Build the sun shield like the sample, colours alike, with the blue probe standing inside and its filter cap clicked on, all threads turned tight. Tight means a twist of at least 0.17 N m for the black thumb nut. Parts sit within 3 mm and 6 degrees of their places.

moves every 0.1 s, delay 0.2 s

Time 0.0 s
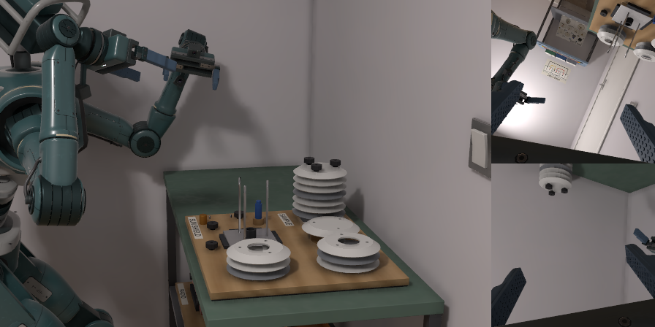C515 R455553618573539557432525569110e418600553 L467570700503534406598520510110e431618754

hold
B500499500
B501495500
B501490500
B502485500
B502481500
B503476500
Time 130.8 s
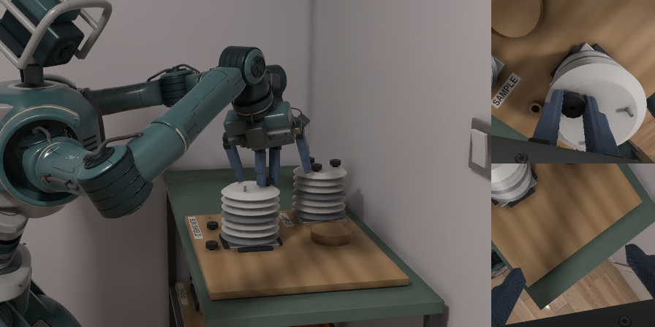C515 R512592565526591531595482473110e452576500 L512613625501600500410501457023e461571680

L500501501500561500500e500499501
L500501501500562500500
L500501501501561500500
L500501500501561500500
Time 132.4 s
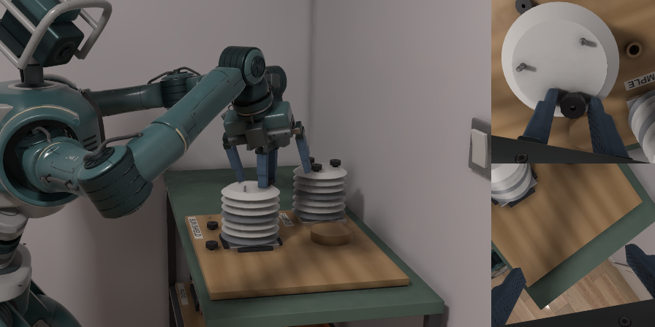C515 R512592565526591531595482473110e452576500 L512613626501600500521500598034e462573680

L500500500500439500500e501498498
L500500500500439500500
L500500500500439500500
L500500500500439500500e499496500
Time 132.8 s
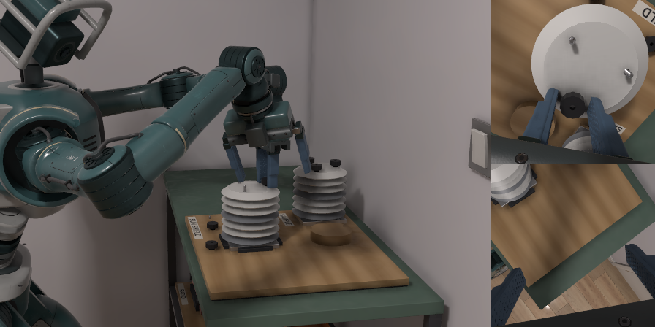C515 R512592565526591531595482473110e452576500 L512613626501600500445501584034e462573680

L500500500500438500500
L500500500500438500500
L500500500500439500500
L500500500500439500500e499496500
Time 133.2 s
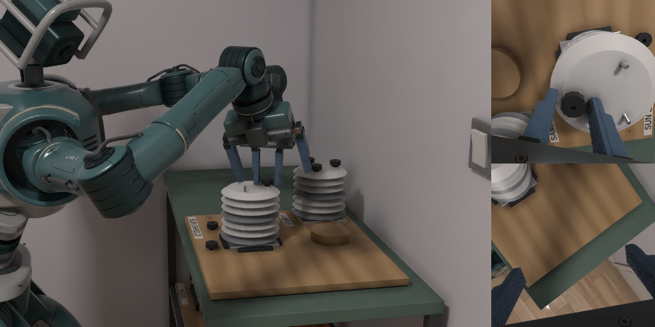C515 R512592565526591531595482473110e452576500 L512613626501600500401501510034e462571680

L500500500500438500500
L500500500499438500500
L500500500499439500500
L500500500500439500500e499497501
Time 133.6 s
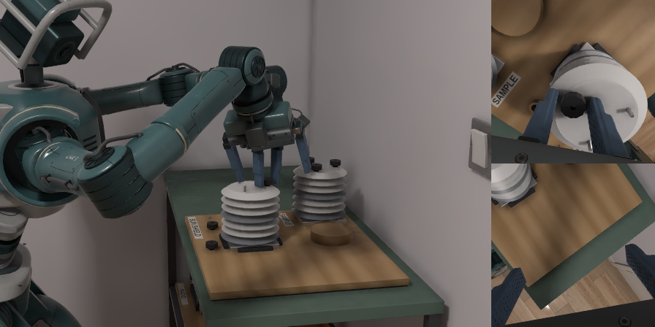C515 R512592565526591531595482473110e452576500 L512613626501600500438501421034e461571680

L500500500500439500500
L500500500500439500500
L500500500500439500500e499497500
L500500500500439500500
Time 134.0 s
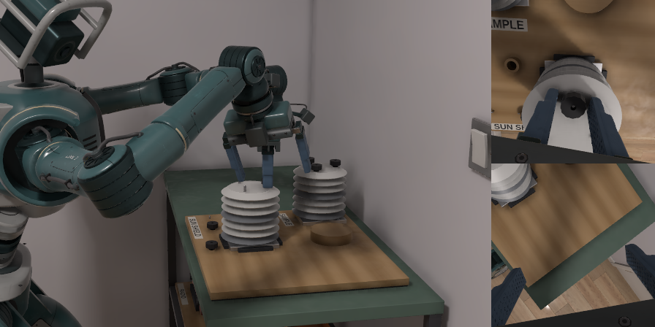C515 R512592565526591531595482473110e452576500 L512613626501600500511500401034e461570680

L500500500500438500500
L500500500500438500500e499497500
L500500500500438500500
L500500499500439500500
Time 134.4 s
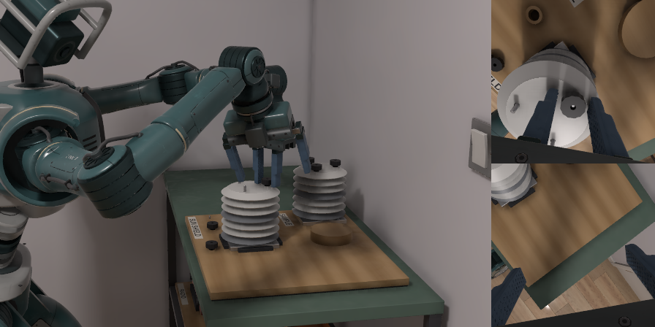C515 R512592565526591531595482473110e452576500 L512613626501600500590499456034e461569680

L500500500500443500500e499496500
L500500500500464500500
L500500501500486499500
hold
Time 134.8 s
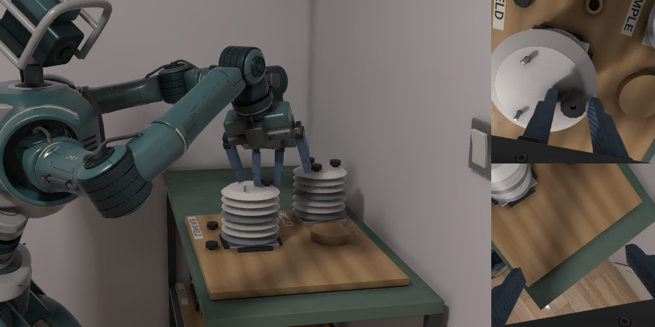C515 R512592565526591531595482473110e452576500 L512613625500600500595500530034e461568680

L500500500500500500500
hold
hold
L500500500500525500478
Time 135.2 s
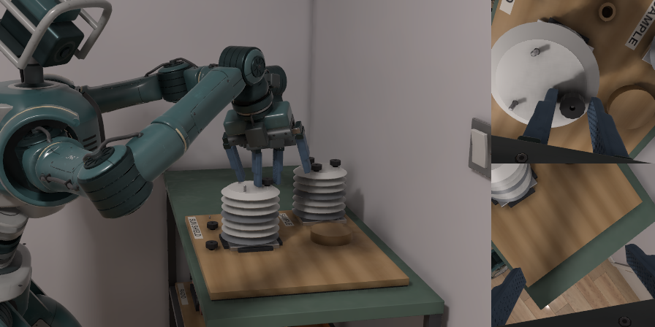C515 R512592565526591531595482473110e452576500 L512613626501600500591499542034e461567680

L500500500500549500500
L500500500500561500500
L500500500500561500500e500501500
L500500500500561500500
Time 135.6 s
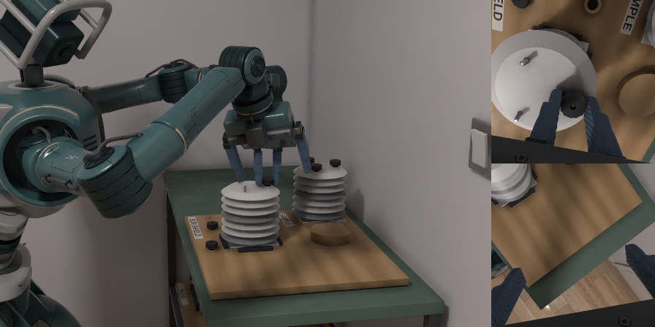C515 R512592565526591531595482473110e452576500 L512613625501600500600499508024e461568680

L500500500500561500500
L500500500500561500500
L500500500500561500500e500500500
L500500500500562500500
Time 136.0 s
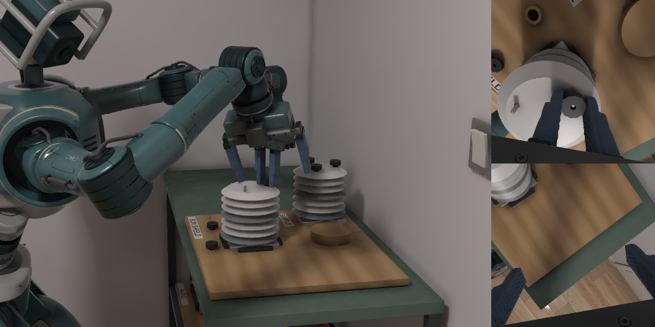C515 R512592565526591531595482473110e452576501 L512613625501600500562499421023e461570680

L500500500500562500500
L500500500500562500500
L500500500500561500500e500500500
L500500500500562500500
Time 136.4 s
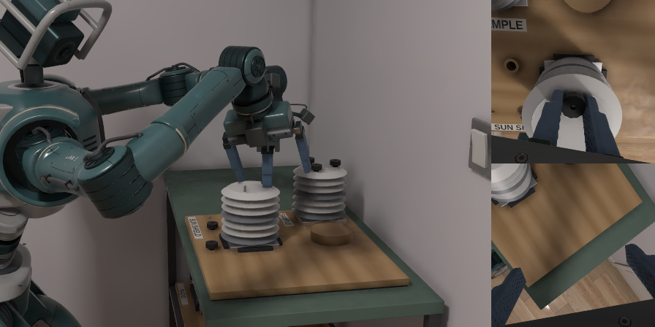C515 R512592565526591531595482473110e452576501 L512613626501600500477500403023e461571680

L500500500500561500500
L500500500500562500500
L500500500500562500500e500500500
L500500500500562500500
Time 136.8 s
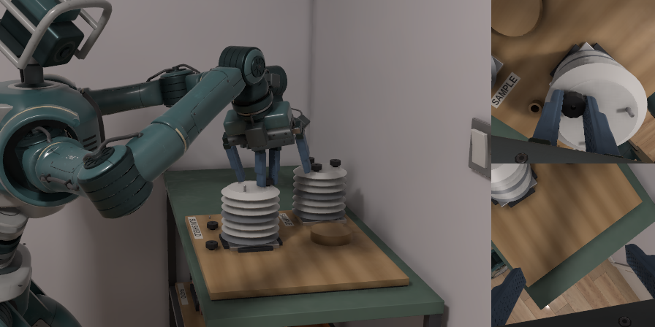C515 R512592565526591531595482473110e452576500 L512613626501600500410500456023e462572680

L500500500500562500500
L500500500500561500500e499500501
L500500500500562500500
L500500500500562500500
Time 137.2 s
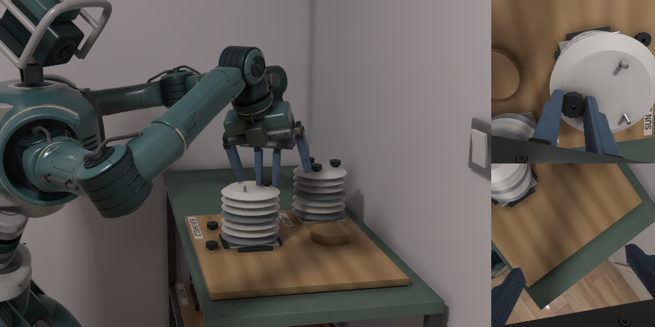C515 R512592565526591531595482473110e452576500 L512613626500600500410501543023e462572680

L500500500500561500500
L500500500500561500500e500501500
L500500500500561500500
L500500500500562500500
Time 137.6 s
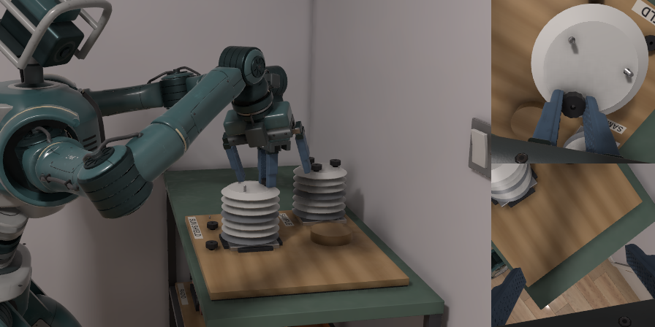C515 R512592565526591531595482473110e452576500 L512613626500600500476500597023e462573680

L500500500500558500500e500499500
L500500500500537500500
hold
hold
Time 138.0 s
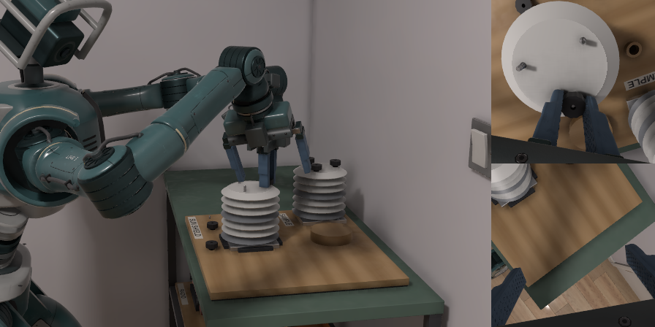C515 R512592565526591531595482473110e452576500 L512613626501600500550500586023e462573680

L500500500500500500500
L500500500500496500511
L500500500500475500500
L500500500500453500500
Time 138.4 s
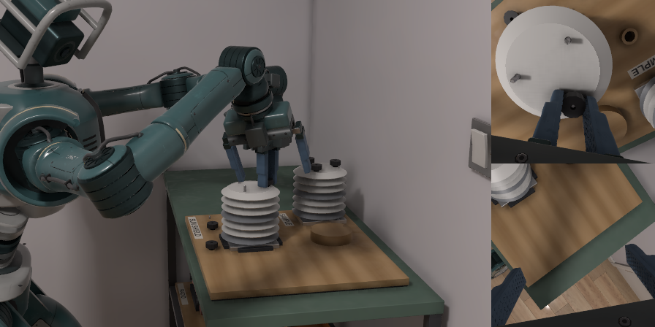C515 R512592565526591531595482473110e452576500 L512613626501600500561500580023e462573680

L500501500500441500500e500499500
L500501500500438500500
L500500500500439500500
L500499500500439500500e499497501
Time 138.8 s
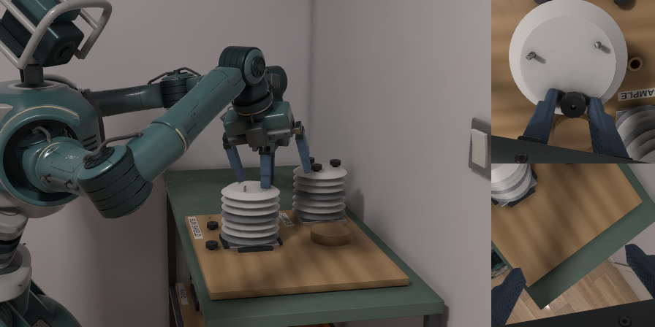C515 R512592565526591531595482473110e452576500 L512613625501600500497500600034e462573680

L500500500500438500500
L500500500500438500500
L500500500500439500500e500498499
L500500500500439500500
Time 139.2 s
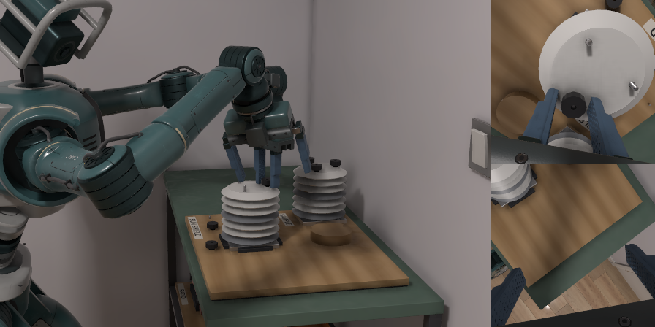C515 R512592565526591531595482473110e452576500 L512613625501600500427501569034e462572680

L500500500500437500500
L500500500500438500500e500497499
L500500500500439500500
L500500500500438500500
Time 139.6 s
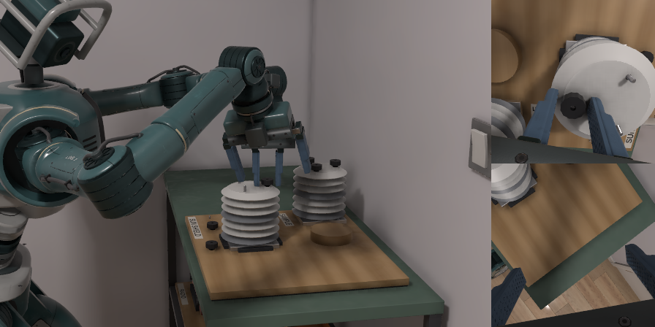C515 R512592565526591531595482473110e452576500 L512613625501600500401501486034e462572680

L500500500500438500500e499498500
L500500500500438500500
L500500500500439500500
L500500500500438500500e498497502
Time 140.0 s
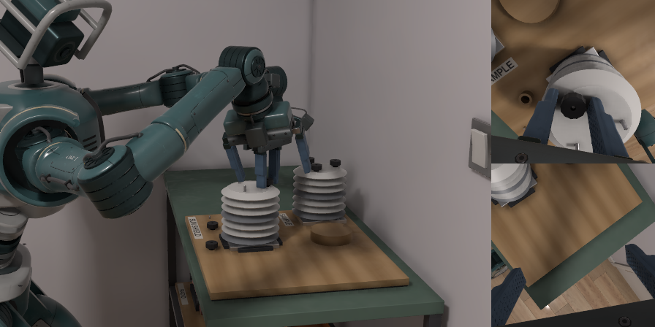C515 R512592565526591531595482473110e452576500 L512613626501600500449501414034e461571680

L500500500500438500500
L500500500500438499500
L499501500500438500500e499496501
L500500501499442500500
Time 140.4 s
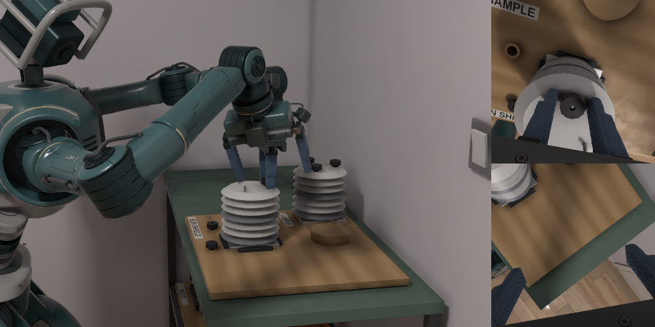C515 R512592565526591531595482473110e452576500 L512613625501600500545500411034e461570680

L500499501500462500500
L500500500
L500500499500498500500
hold
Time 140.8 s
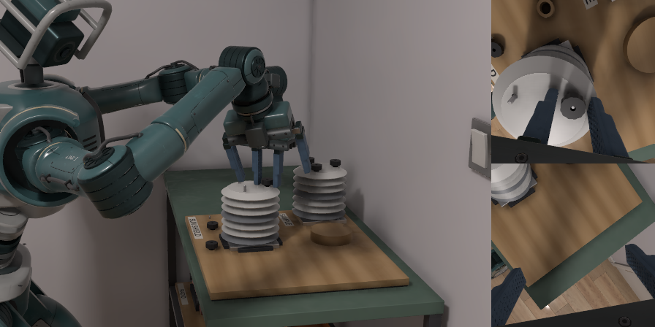C515 R512592565526591531595482473110e452576500 L512613626500600500591500458034e461569680

L500500500500504500478
L500500500500525500500
L500500500500548500500
L500500500500560500500
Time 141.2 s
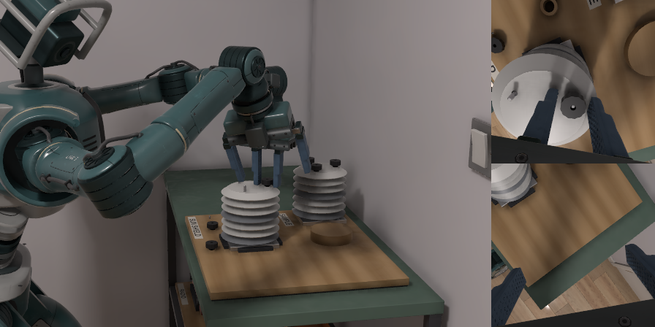C515 R512592565526591531595482473110e452576500 L512613626501600500588500453026e461569680

L500500500500561500500e500501501
L500500500500562500500
L500500500500562500500
L500500500500562500500e500501500
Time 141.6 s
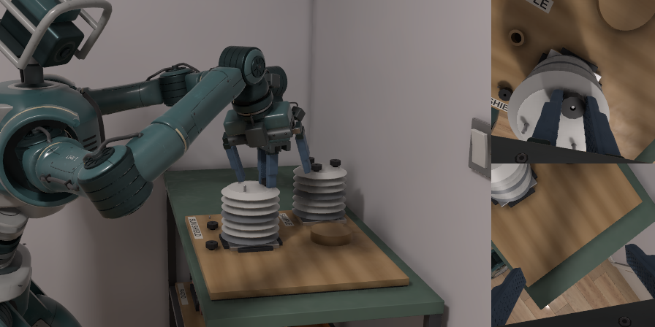C515 R512592565526591531595482473110e452576500 L512613626501600500523500403024e461570680

L500500500500562500500
L500500500500562500500
L500500500500562500500
L500500500500563500500e501500499
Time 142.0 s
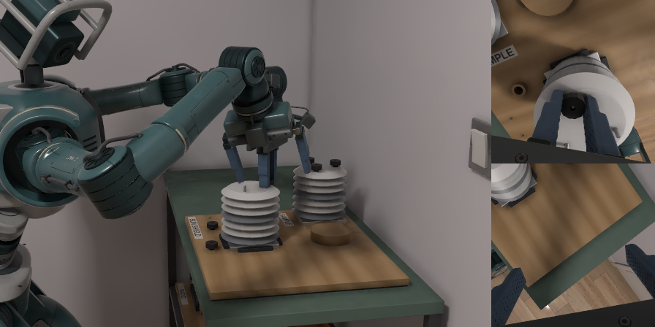C515 R512592565526591531595482473110e452577501 L512613625501600500439501421024e461572680

L500500500500562500500
L500500500501561500500
L500500501501561500500e501500498
L500500500500562500500
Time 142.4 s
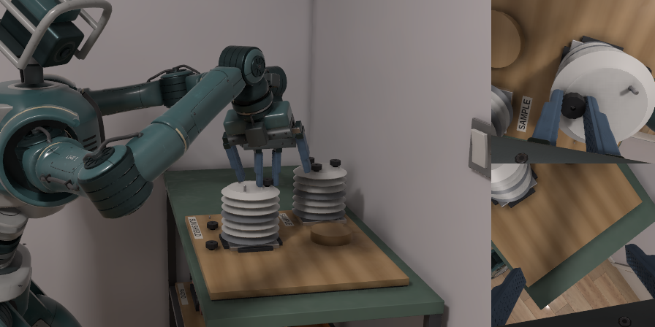C515 R512592565526591531595482473110e452576501 L512613625501600499401501488024e462572680

L500500500500559500500
L500500500500500500500
hold
hold
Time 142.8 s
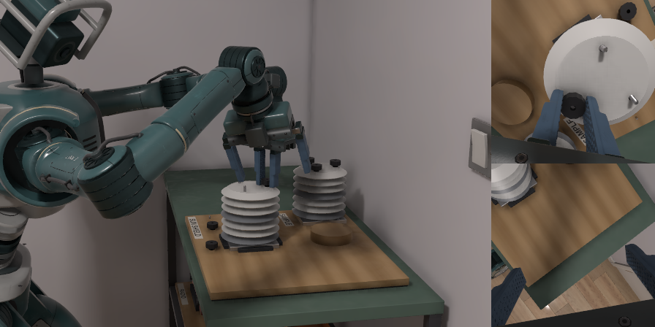C515 R512592565526591531595482473110e452576500 L512613626501600500429501570023e462573680

hold
hold
L500500500500503500500
L500500500500519500500e499496501
L500500500500534500500
